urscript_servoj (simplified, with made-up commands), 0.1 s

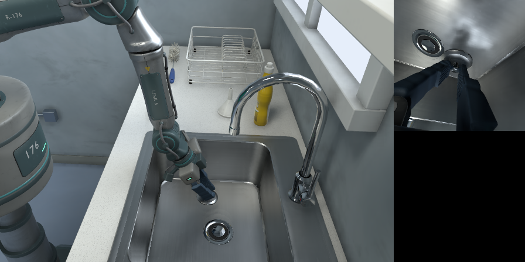R joints -4 71 101 -1 -22 1, 650 46 820, 51 4 -86, -7 100 0, 19. Torso joints 377. Camera 632 -647 1554, -3 81 -59, 100 5 2
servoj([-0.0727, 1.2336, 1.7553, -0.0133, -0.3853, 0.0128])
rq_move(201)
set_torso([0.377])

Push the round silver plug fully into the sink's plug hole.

servoj([-0.0436, 1.2499, 1.7289, -0.0174, -0.3827, 0.0140])
rq_move(255)
